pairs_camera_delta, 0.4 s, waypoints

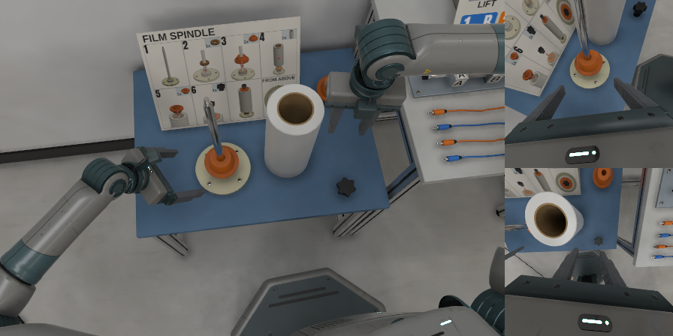R 197 -85 827, 1 34 94, 100 6 -3, 52. L -172 13 1027, 48 -4 88, 58 76 -28, 121. Camera 1096, -1 -34 -94

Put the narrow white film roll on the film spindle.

R: position x=-45 y=-47 z=+8 rotation rx=+0.2 ry=+2.4 rz=+7.5 | L: position x=-39 y=+22 z=+2 rotation rx=-0.1 ry=+0.0 rz=+0.0
